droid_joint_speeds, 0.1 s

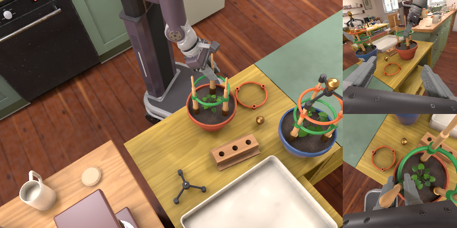R joints 39 1 84 88 120 26 13, 350 -316 997, 49 9 -87, 16 -99 -1, 20. L joints 22 67 21 113 -97 -76 140, 326 62 1042, 17 -97 -19, -94 -10 -32, 94. Torso joints 893. Base. Camera 623 -911 1876, -33 39 -86, 88 46 -12

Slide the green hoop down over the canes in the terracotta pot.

[0.01, 0.06, 0.02, -0.07, 0.00, 0.01, -0.02, 1.00, -0.01, 0.00, 0.00, 0.00, 0.01, 0.00, 0.00, 0.00, 0.000, 0.000, 0.000, 0.00]
